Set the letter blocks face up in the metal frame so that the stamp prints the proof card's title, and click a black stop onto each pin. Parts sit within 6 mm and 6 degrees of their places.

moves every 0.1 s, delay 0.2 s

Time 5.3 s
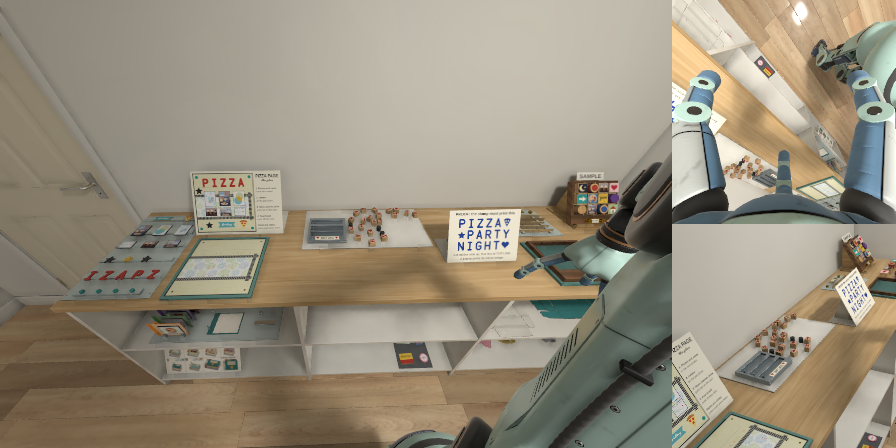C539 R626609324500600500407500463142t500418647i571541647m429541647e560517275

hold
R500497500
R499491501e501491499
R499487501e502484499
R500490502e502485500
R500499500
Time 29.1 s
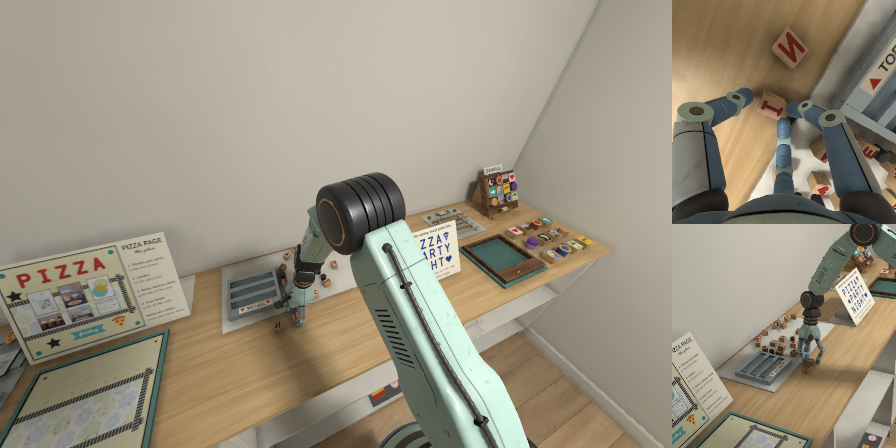C539 R466681357476597491464500593037t500449646i511507647m486508645e509551319

Rt500511501m504497501
Rt500508501
hold
hold
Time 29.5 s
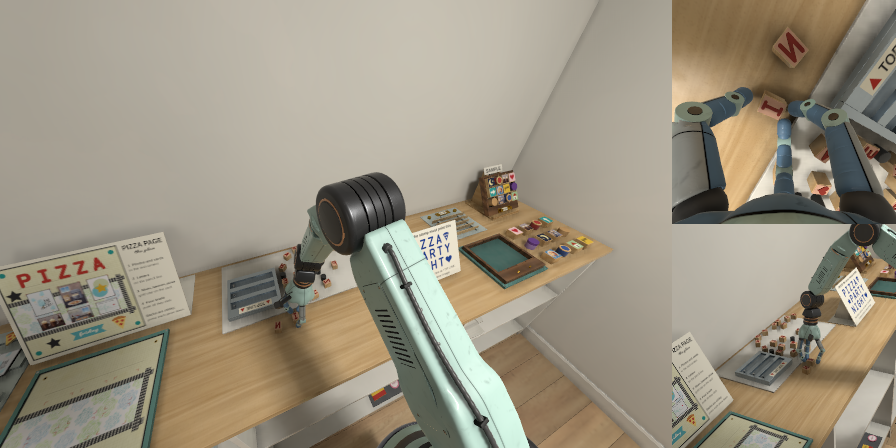C539 R466681357476597491464500593033t500455646i512507647m487507646e509551319

Rt500501500
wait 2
R500493500
R500486500
R500479500
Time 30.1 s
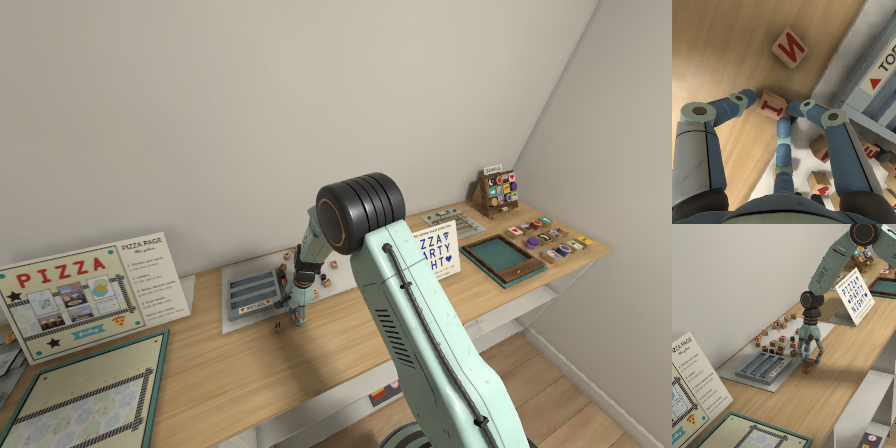C539 R466680357476597491464500593031t500457647i512507647m488507646e509550318

R500477502
R498483510500504500500
R496492521500510499500
R492497534501516499500
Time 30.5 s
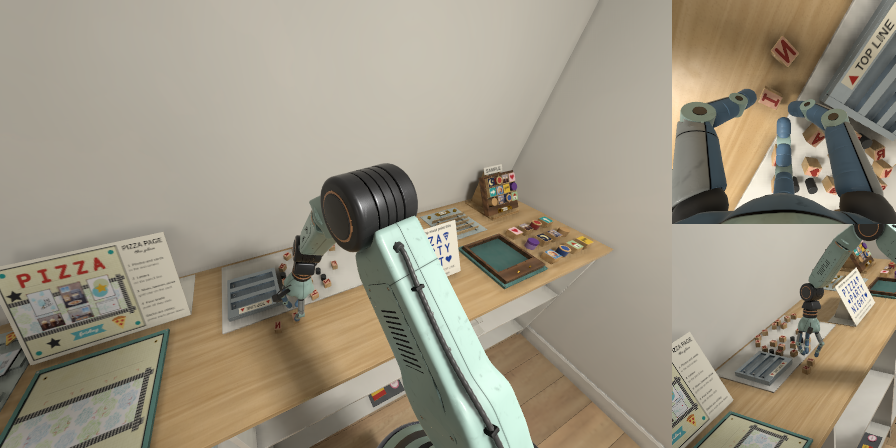C539 R466671359475597492467499594031t500457647i512507647m488507646e511546316

R489499546502521499500
R488500553503524500500
R488500557503526501500
R487500559503527502500
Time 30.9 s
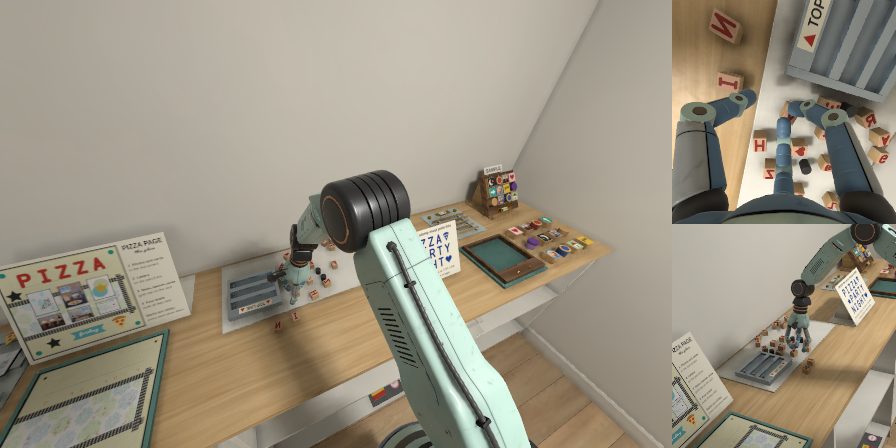C539 R462671377476597501495498600031t500457647i512507647m488507646e510552320

R487500559503527503500
R487500559504527504500
R487501559504527505500
R488502552503524505500
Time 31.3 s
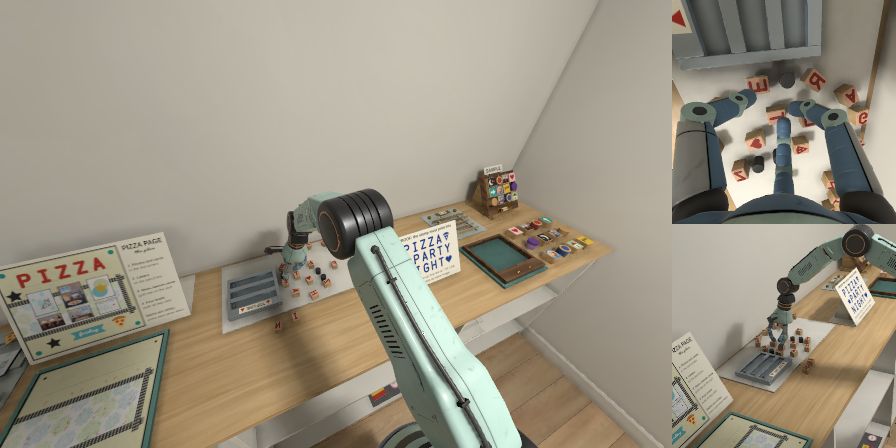C539 R457670403475596514535495594031t500457647i512507647m488507646e508566329

R490502546503521505500
R492502534503516504500
R495503522502510503500
R497502511502505502500
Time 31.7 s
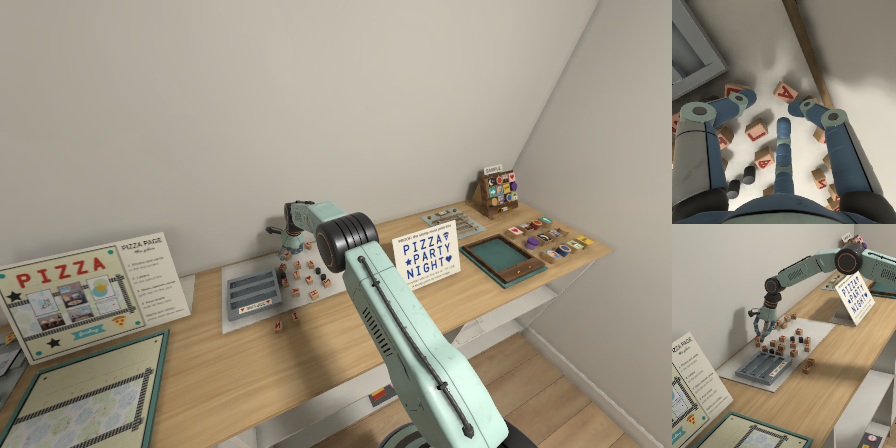C539 R453671423476594524562496579031t500457647i512507647m488507646e506583335

R499501504
hold
hold
hold
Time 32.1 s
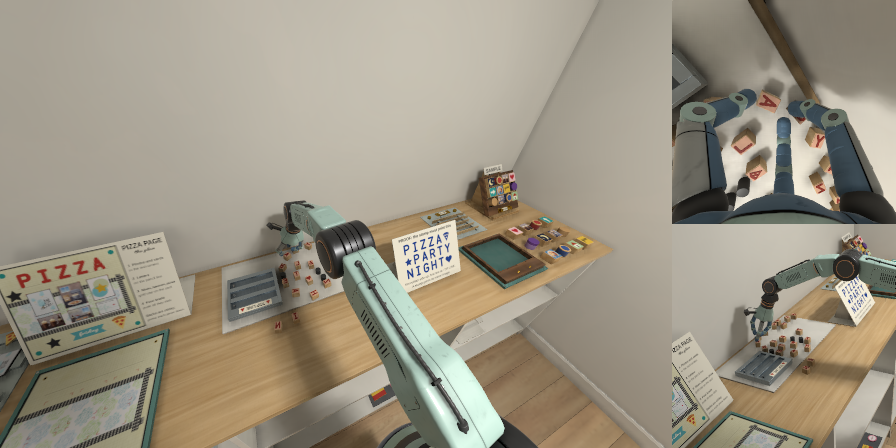C539 R452671426475593527565496576031t500457647i512507647m488507646e505586336

R499501501498500497500
R498504501496500495500
R499511500
R500515500
R501514500
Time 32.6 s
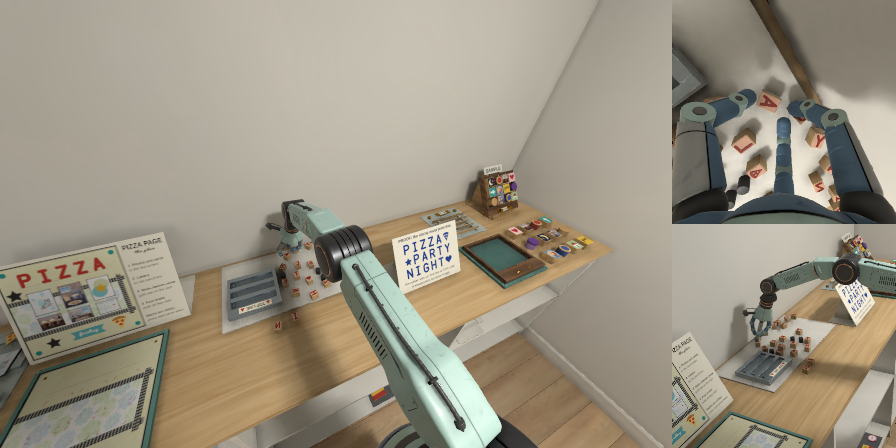C539 R452673426479595524565495576031t500457647i512507647m488507646e504593336

R500511501
R500508500
R500505500
hold
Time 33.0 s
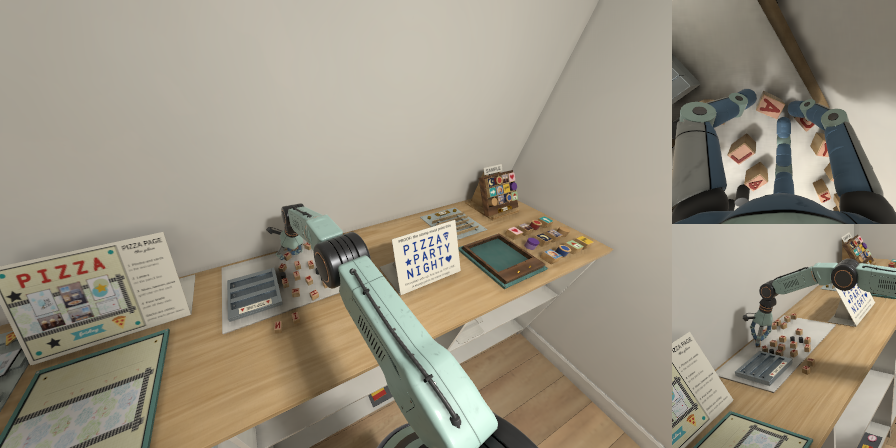C539 R452678426479595524565495576031t500457647i512507647m488507646e504596337

hold
R500500500
hold
Rt500509500i497498500m504498500
hold
Ri497498500
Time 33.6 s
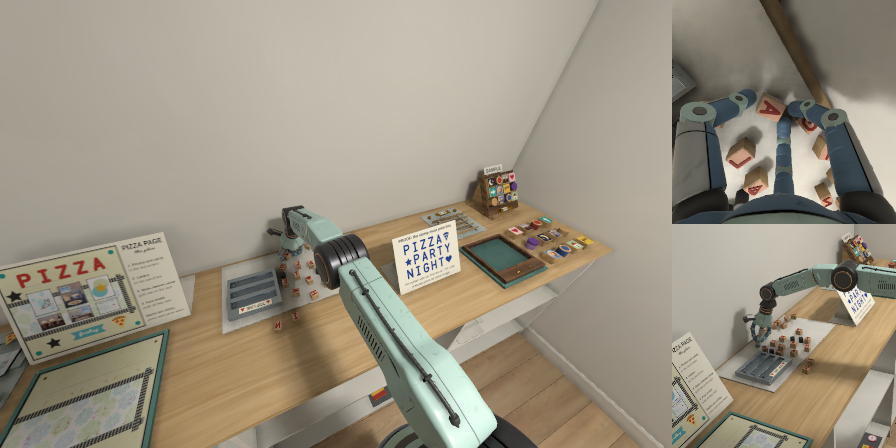C539 R452679426479595524565495576029t500459647i511507647m488506646e504596337

Rt500504500
Rt500505500i498498500
Rt500507499i497497499m502498500
Rt500508498i497496498m502497500
Rt500509497i497495497m503496500
Ri497494497m502495499
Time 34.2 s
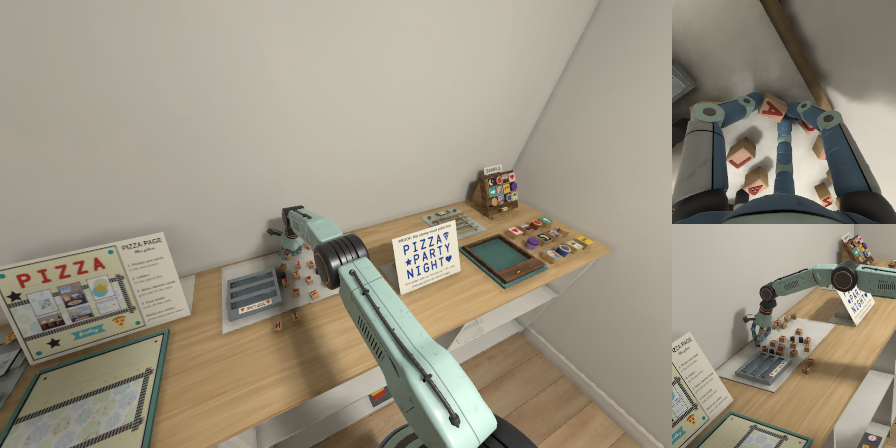C539 R452679426479595524565495576021t500465647i509506647m491506647e504596337

Rt500509497i497493497m502494498
hold
hold
R500494500
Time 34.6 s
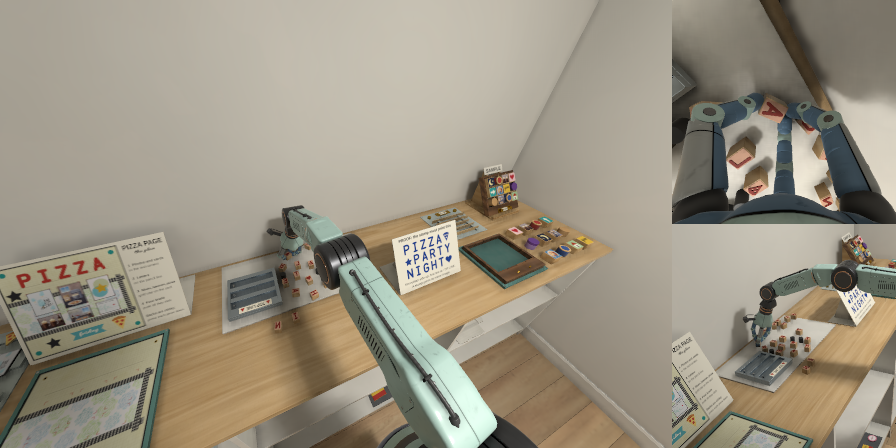C539 R452679426479595524565495576020t500466647i508506647m492505648e504596337

R500487500
R500480500
R500479498500499499500
R498484490499496499500
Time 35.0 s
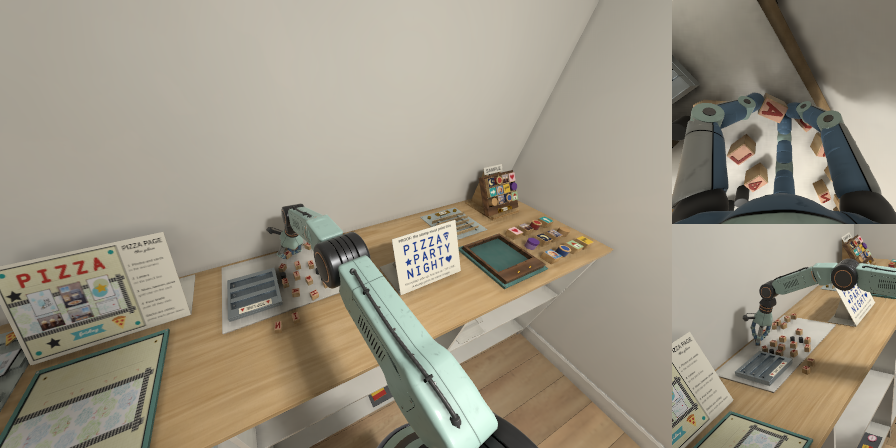C539 R452676426479595524565495576020t500466647i508506647m492505648e504593336

R497493479499492499500
R495497466499486498500
R493498454499481497500
R492499445498477498500
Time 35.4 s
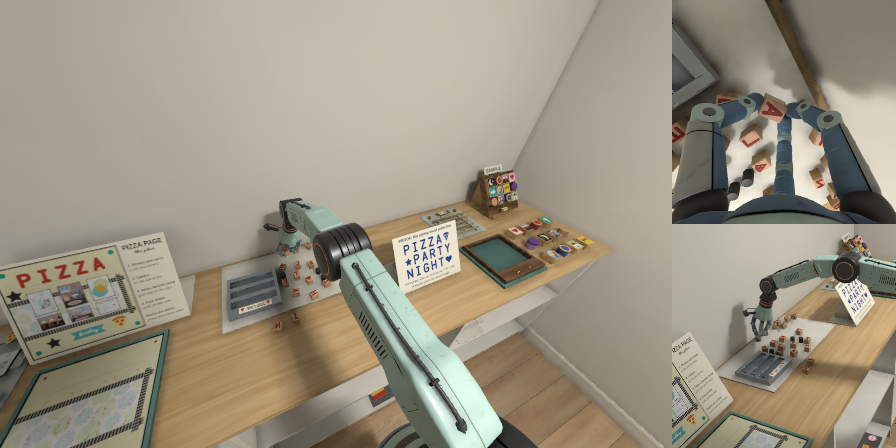C539 R451670420479595521558495581020t500466647i508506647m492505648e504581333

R492500442498476498500
R491500441498475499500
R491499441498475499500
R491499441498475500500
